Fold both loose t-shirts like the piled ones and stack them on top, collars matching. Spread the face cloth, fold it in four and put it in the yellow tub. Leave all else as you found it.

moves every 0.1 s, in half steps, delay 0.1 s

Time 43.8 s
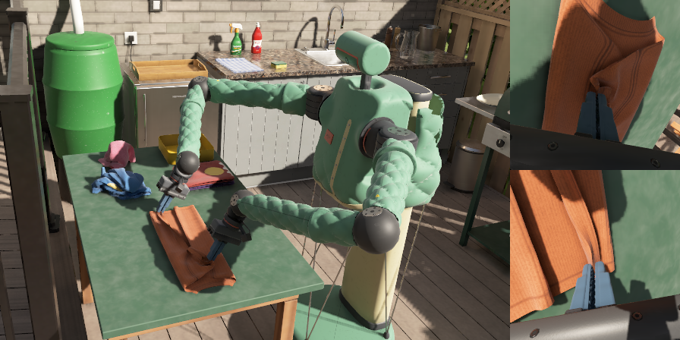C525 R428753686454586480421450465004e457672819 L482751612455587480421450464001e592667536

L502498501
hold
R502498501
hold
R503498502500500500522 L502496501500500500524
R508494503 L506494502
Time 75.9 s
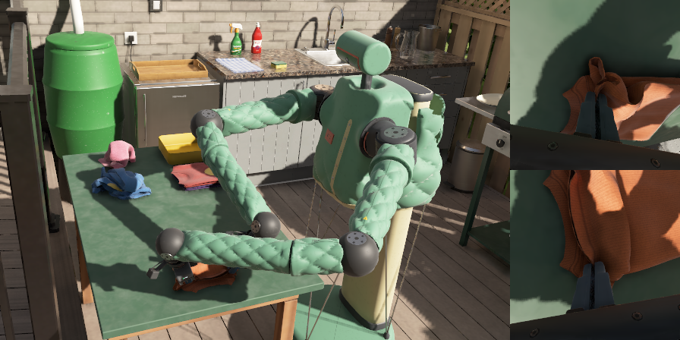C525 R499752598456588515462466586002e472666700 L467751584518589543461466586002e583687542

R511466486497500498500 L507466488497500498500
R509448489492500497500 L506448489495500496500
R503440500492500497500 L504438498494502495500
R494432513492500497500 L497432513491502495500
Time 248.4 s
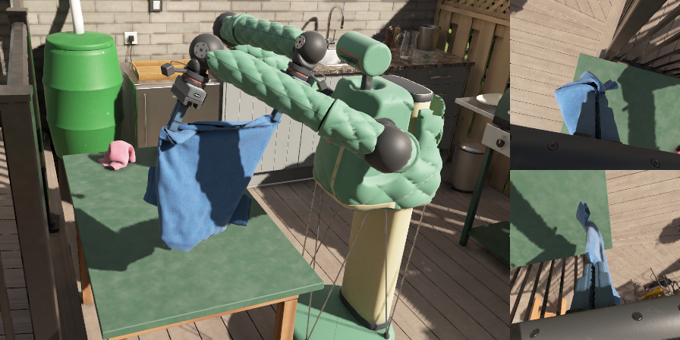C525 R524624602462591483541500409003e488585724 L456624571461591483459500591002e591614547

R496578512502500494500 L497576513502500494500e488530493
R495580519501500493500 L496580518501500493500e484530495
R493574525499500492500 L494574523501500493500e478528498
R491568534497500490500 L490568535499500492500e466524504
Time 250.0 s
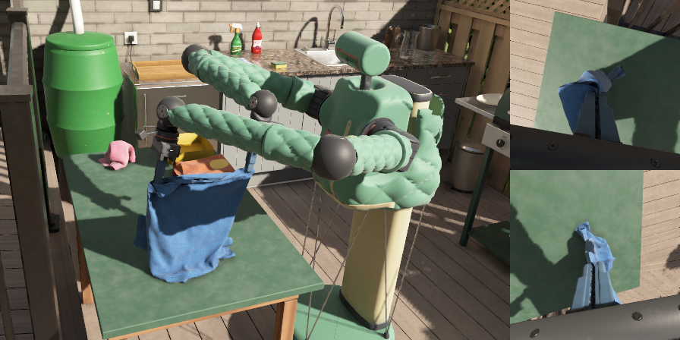C525 R508681636485596478541485410003e458622757 L440681606484596478460514590002e562626557

R477558558496500492500 L480556558495500491500
R478556557496498492500 L478556559496500492500
R478558559496498492500e486562576 L477558561496500492500
R478556559495500491500e491560579 L476556560496500492500
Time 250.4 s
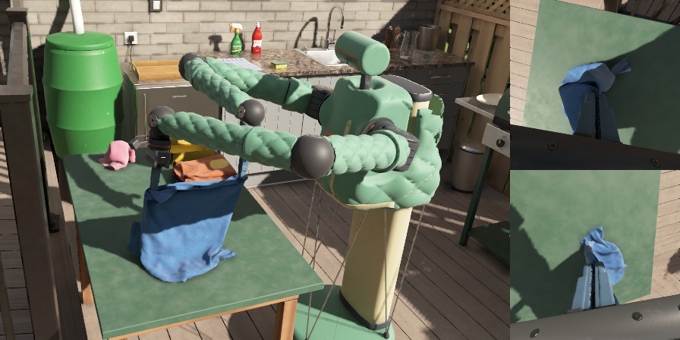C525 R503694648491596475540480411003e453634772 L435694618491596475460519590002e550630565

R477558561496500489500e494562582 L477558561495500491500
R477558561497498490500 L476556560493498492500
R476556560496498492500 L477554561495498493500
R477556561496498492500 L476556560495498493500
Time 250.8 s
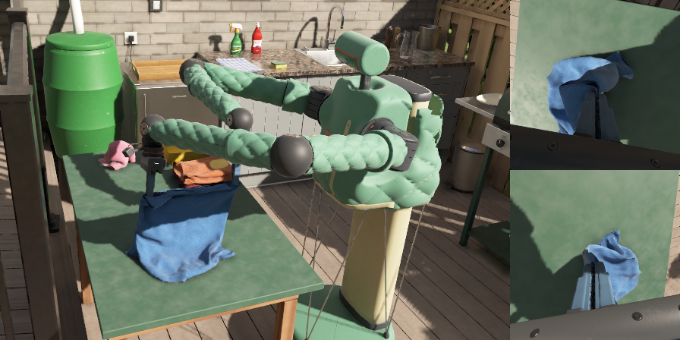C525 R497706660498596472540475412003e452644788 L430706630497596472460525588002e538635575

R478556559496498492500 L477556558495500493500e435538569
R478556557495498493500 L477554558496500492500e439536571
R478556559493498492500 L478554559496498492500
R477554558496498492500 L478552559495498493500
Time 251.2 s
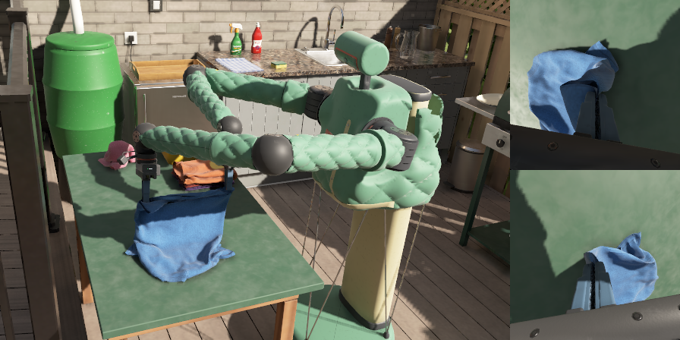C525 R492719672503595469539470413003e453655806 L424718642503595469461529587002e527640587

R477556558496500492500 L478556559495498493500
R478556557496500492500e526540580 L477554558495498493500
R478556559495498493500 L477554558495498493500
R478552557495498493500 L477554558495500493500
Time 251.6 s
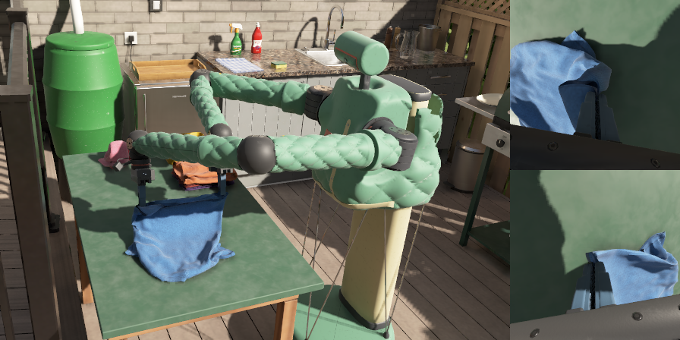C525 R487730684509593465538465414003e458664824 L419730655509594466461535586002e517648600

R480554558496498492500 L477554558495500493500
R478554557497498495500 L477554558497500495500
R477556558497498495500 L477554558495498496500
R478552554e532522553 L481552554495498496500
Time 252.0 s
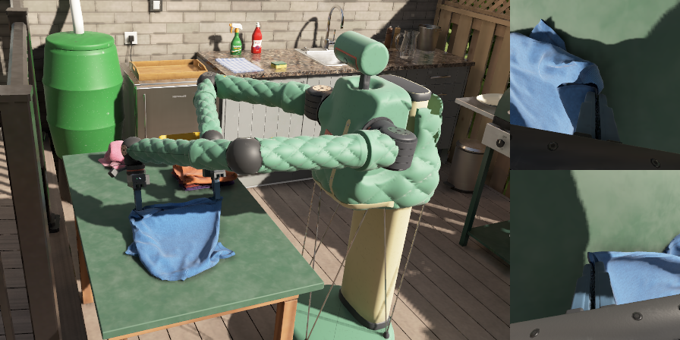C525 R481742696514592463538460416003e465671839 L413742667514592463463539584002e509656615

R481544546498500496500e526514541 L483544548497500498500
R487536536 L487534536498500499500
R492524527500498497500 L492522527498500499500
R497512513 L497510513
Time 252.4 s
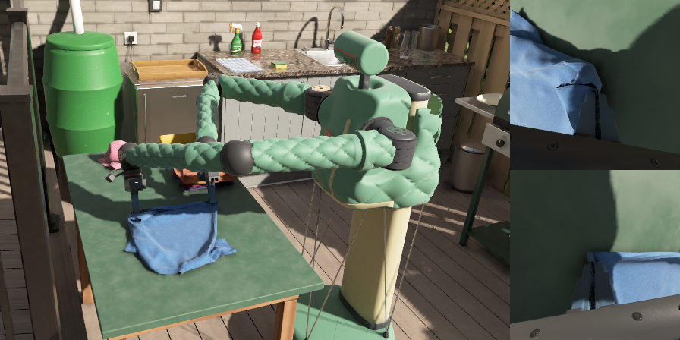C525 R477752706517591461537458417003e471674849 L409751676516591462463542583002e504664629

hold
hold
hold
hold
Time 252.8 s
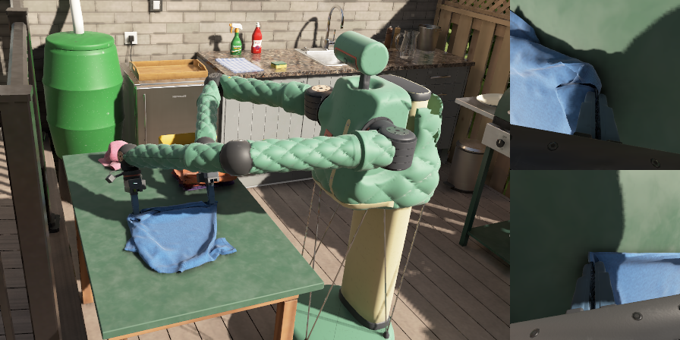C525 R477753707517591462537458417003e472675850 L409752677516591461463542583002e503666632

hold
L502498497
R504498495 L502498494
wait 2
R503496500
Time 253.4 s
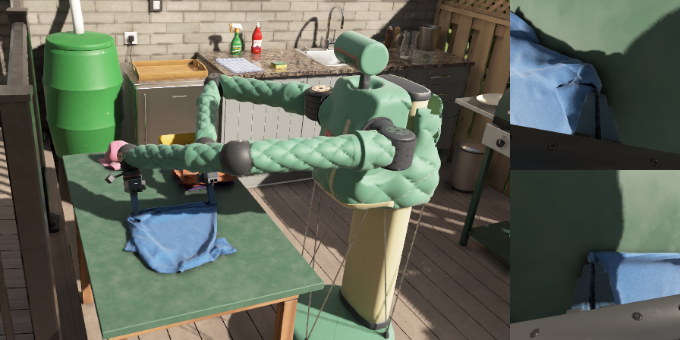C525 R477753706517591462537458417003e472675850 L409752677516591461463542583002e503666632

hold
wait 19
R499494502499500502513 L503496500500498497513
R496490505 L504494501
R498492506
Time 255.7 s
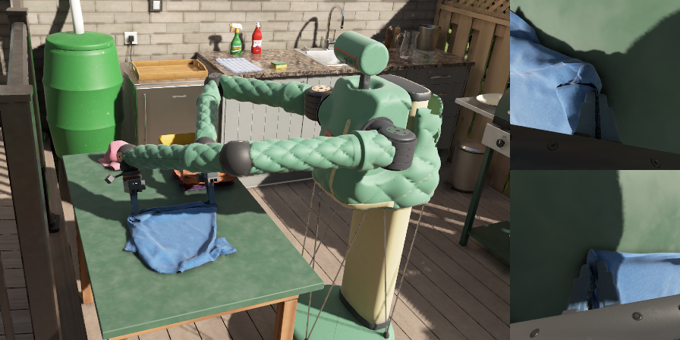C525 R476752707517591461537458417016e472675850 L409752677518591461463542583002e503666632

hold
hold
hold
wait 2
R502494501500500500514 L502496504500500500514
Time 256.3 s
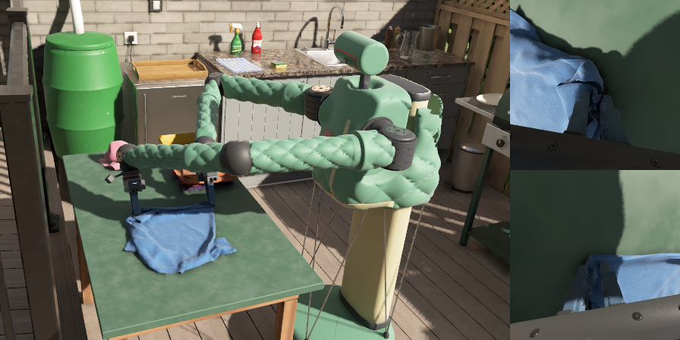C525 R476752707517591461537457417016e473675851 L409752677518590461463543583015e503666632

R501494506 L499494507
hold
R502496501
L503496500502500501500
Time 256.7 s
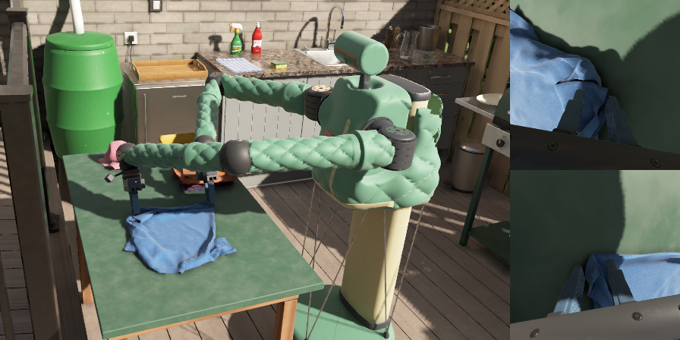C525 R476751708517590461537457418030e474675852 L408751678518590461463543582029e503666634

hold
hold
hold
hold
hold
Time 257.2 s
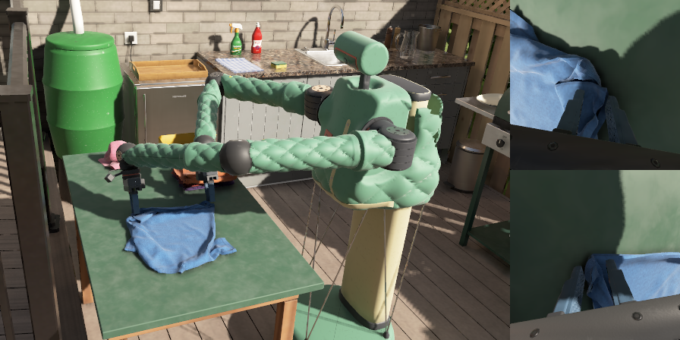C525 R476751708517590461537457418030e473675852 L408751678518591462463542583029e503666633

R493492522504500501500 L493492522503500502500
R484486543509500502500 L483486540508500503503
R483472548515506504500 L484472543513500503500
R489460537518512506504 L490458523518498499500
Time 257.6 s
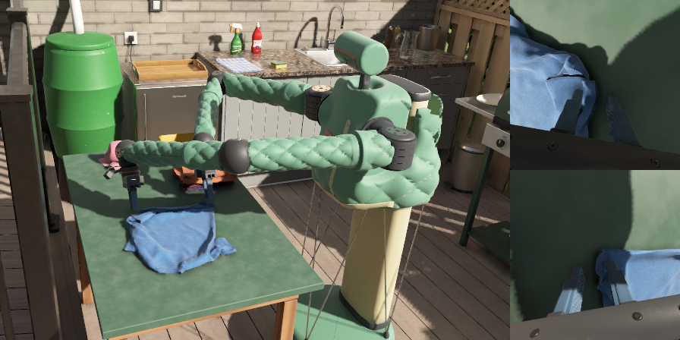C525 R473750714516592464537461416030e476674855 L406750683517592465462539584032e502667637

R497448520522518507500e492470494 L496440505525496497500
R500444510522520507500e485466483 L500432497528494494503
R502446504521524506500 L503428492526494493500
R503456502518526504500 L506434492523496493500
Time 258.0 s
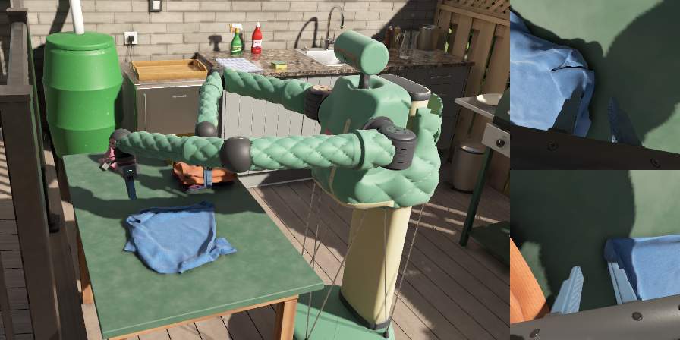C525 R472740718507597477527475407034e475667855 L404738685520596482460525588035e503664633

R509462502516526502500 L510436477519498495500
R512466502514526501503 L514442460517498495500
R516470500513528500500 L520442439515498494500
R517472498511530499500 L524444427515500494503
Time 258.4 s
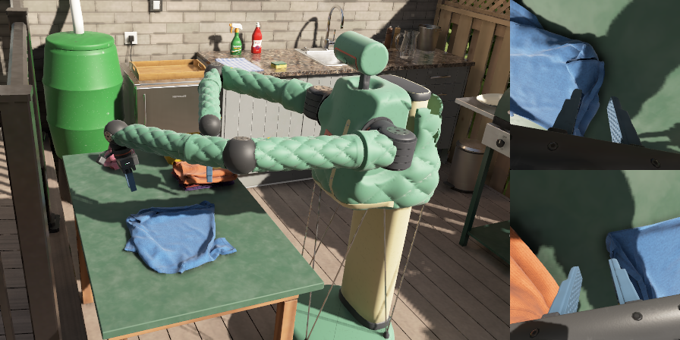C525 R473733719502599486509486401037e472663851 L406726679524597495460514590035e505660624

R521474499511528499500 L527444417515500494500
R522476502513528500500 L528446413515498494504
R522478502512528502500 L527448411515498494500
R522478502512528502503e486484476 L527450414513498493500e522494456
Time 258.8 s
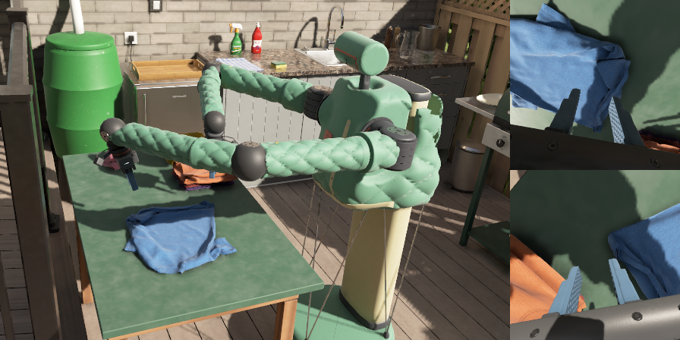C525 R476728719501600494488494401037e470660847 L411715662527596506459506591039e512657608

R522480502510528500500e487482477 L526448416513500493500
R520480501507526498500e491492480 L524450422511500493500
R520482501504526498500e494496488 L524452425507500491500
R520480501503526500500e496496492 L523448426505500491500e507488488
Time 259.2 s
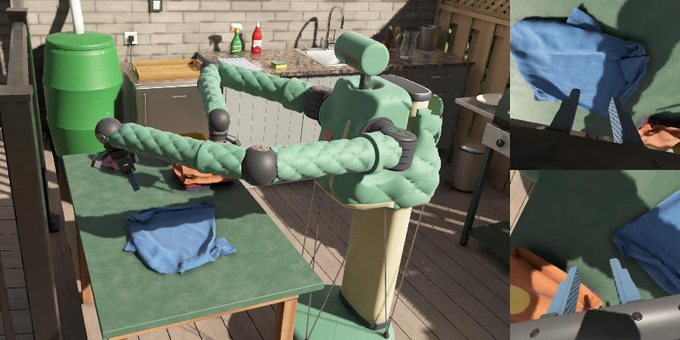C525 R480724719500600500469500405040e468657844 L416706645532594514459500591039e518654596

R521482499500526500500 L523450426503500492500e506472492
R521480496499526502500 L521450425503500492500e505464497
R522486497500526500500 L522454423503500492500e503470500
R522484497500526500500 L522454423503500492500e503466502
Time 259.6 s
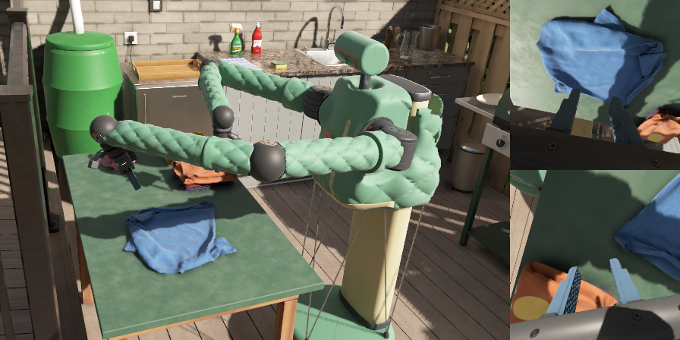C525 R484721719500600500452500413040e468655843 L420696630537591517459500591039e523648590

R521484496500524500500 L521456422502500491500e503476505
R522484497500524500500 L521456425502500491500e499486507
R520488498500524500500 L521460428503500492500e498482509
R520490498500522500500 L521464435502500494500e496480512
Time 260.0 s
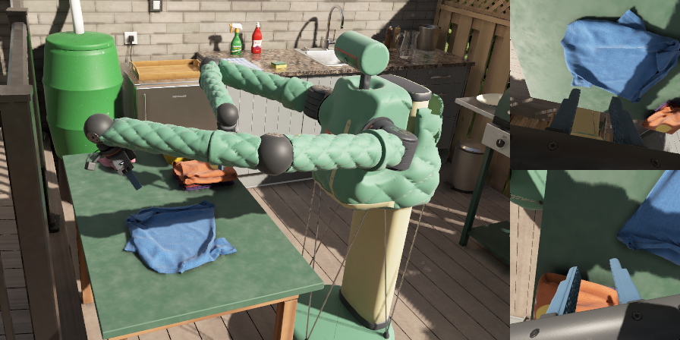C525 R488719719500600500437500422040e467654842 L424687615543589519459500591039e527640586

R517492498500516500500 L517470447501500496500e493490515
R514492498500510500500 L513480464501500496500e484504520
R508496499500506500500 L508490481
hold
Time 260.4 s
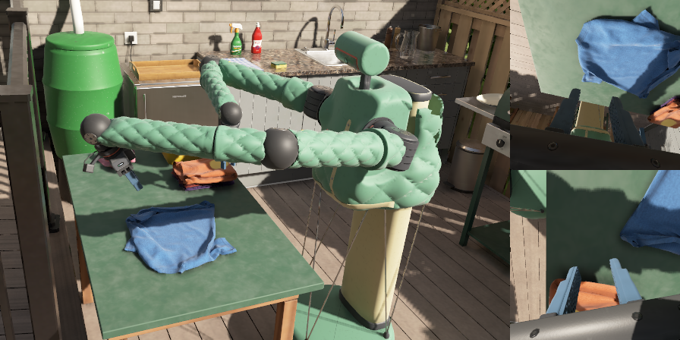C525 R491717719500600500429500430040e467653842 L427683605546587520459500591039e530635585

hold
hold
R500498497502494501500 L497510523500500503500
R496502492502488501500 L488524547499500504500
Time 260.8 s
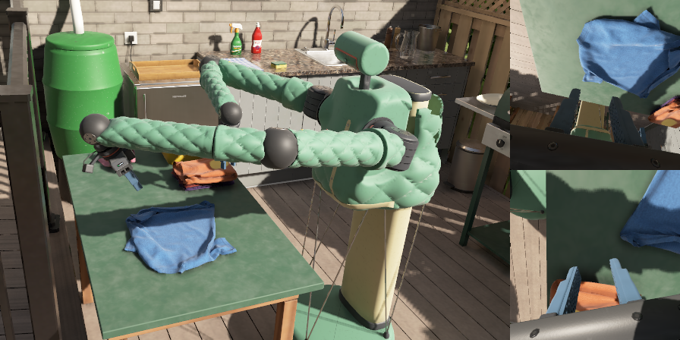C525 R491718719500600500429500430040e467653841 L426683605546587520459501591039e529635585

R493506489500480500500 L479540575498500506500
R490508490500476500497 L474546584497500508497
R490508490500474500500 L474552591495500509497
R489508489500474500500 L475550587497500510500e457530555
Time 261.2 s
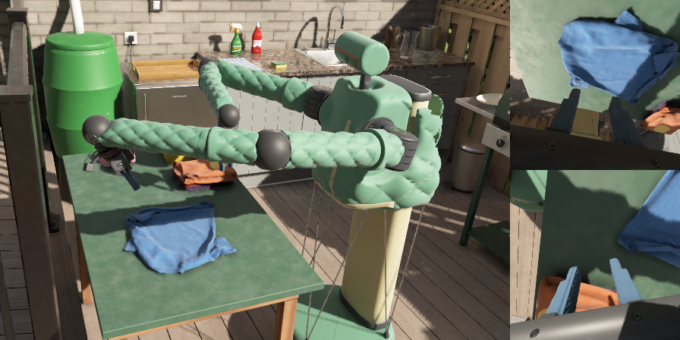C525 R488719717500600501440501420040e466654840 L421691621542589518459500591039e525638589

R490508487500474500500 L476548585498500509500e458530559
R490510487499474502500 L478546579498500509500e458532559
R490512487499474502500 L479550578498500509500e463536557
R489512489500474500500 L480548574498500509500
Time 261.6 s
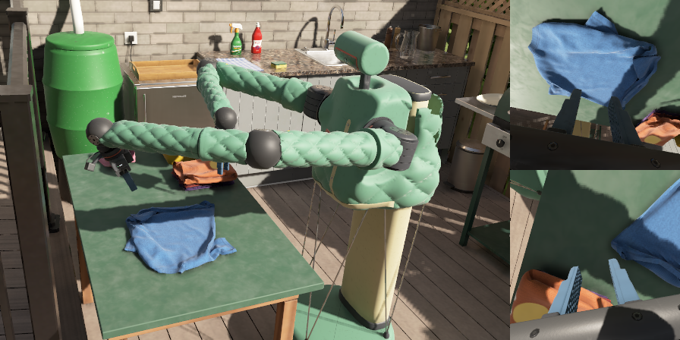C525 R486722714500600500456500410037e465655838 L415702638537592516459500591036e520642597

R487512487500476500497 L484544569495500509500
R487512487500474500500 L486544566495500509497
R487512487500470500500 L488546564498500509500
R486514489500466500500e493506489 L487544558
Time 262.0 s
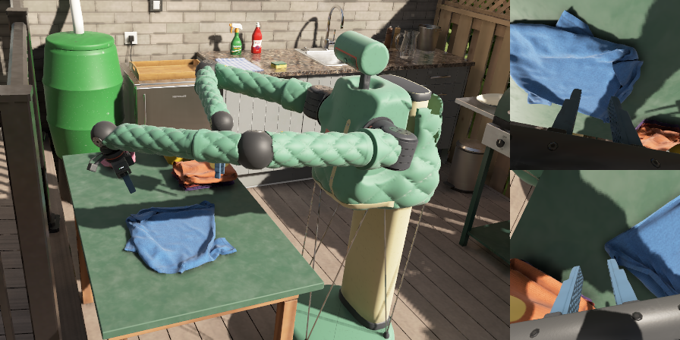C525 R483725712500600500473500404034e464657835 L411712653531594514459500591036e515646604

R486516489499464502500 L489542555499500504500
R486516489500462503500 L489542555498500506500
R486516489502462501500 L492542552498500506500
R484518488500462500500 L490542551498500506497
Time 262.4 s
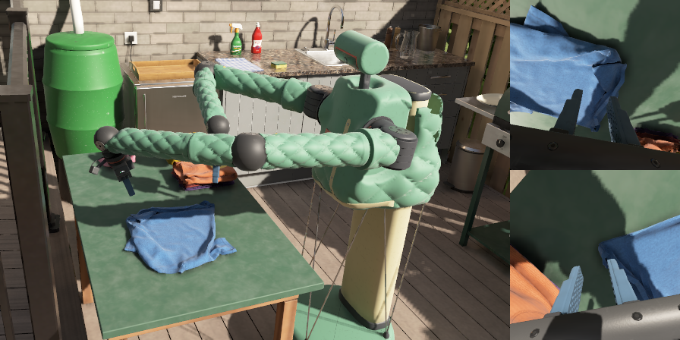C525 R479729710500600500499500400034e463658834 L408722664528595513459500591033e511650611

R484518488500464500500 L491540547
R484518488500464500500 L494540546499500504500
R486518489500466500500 L494536536499500504500
R486518492500468500500e496510486 L496530530498500506500
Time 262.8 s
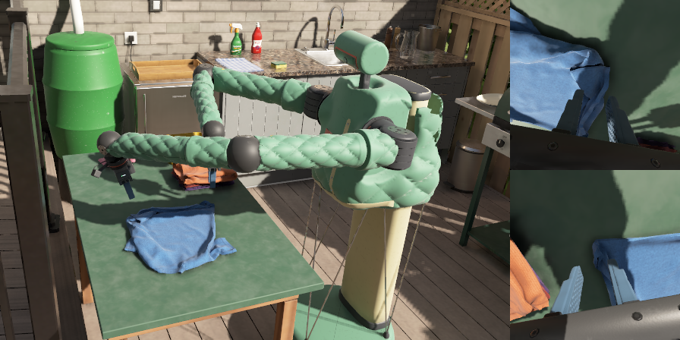C525 R475733708500600500525500403034e461660831 L405731674526596512459500591030e508656618

R491512493500476500500e495504491 L498524522e486522543
R492506494500482500500 L500516516e487522538
R497498495 L499500507e488516534
Le492524527
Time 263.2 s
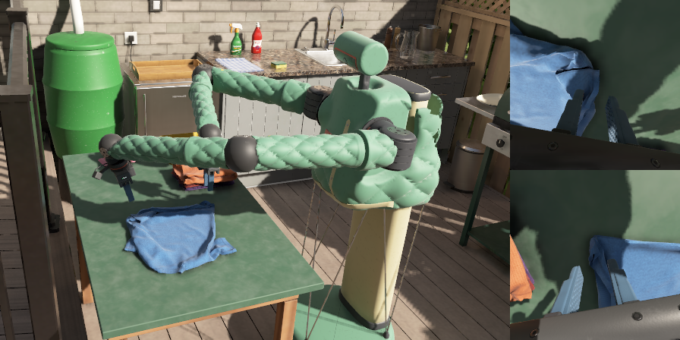C525 R473736706500600500541500409034e461660830 L404735678524597511459500591030e507657622

L503498500
R503498500
R503500500500500500503 L504500498499500502500
R504514501 L506514499499500504500
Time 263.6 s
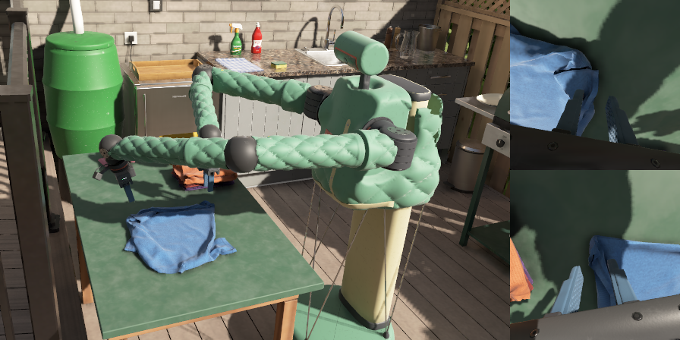C525 R473736706500600500541500409034e461660829 L404736678524597511459500591030e506658622

R506530499499500502508 L507532498497500508500
R507550501 L508552499496498512500
R504558501 L507558501496498512500
R504562501 L506558499497500508500
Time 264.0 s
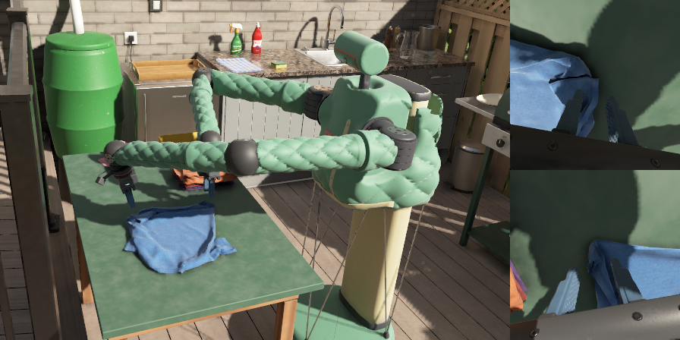C525 R473744707500600500541500409042e461664829 L405744679518598508459500591030e507660620

R503554500 L504548498
R503542500 L504536498
R503528500e497516490 L506526499
R503514500e497506490 L503512500
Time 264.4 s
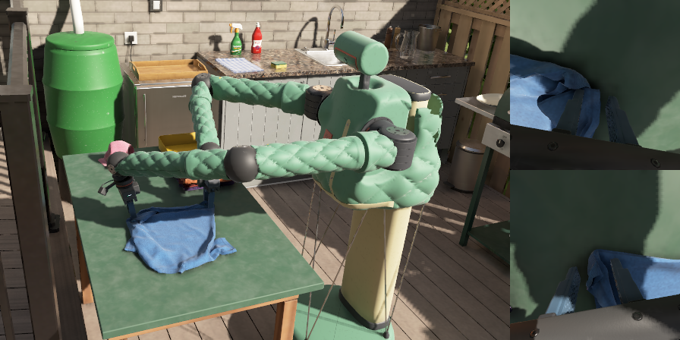C525 R473755707500600500541500409042e460670828 L405754678516598507459500591030e507665620

hold
R503498500
hold
hold
R502496497502498501493 L504498498499500502494
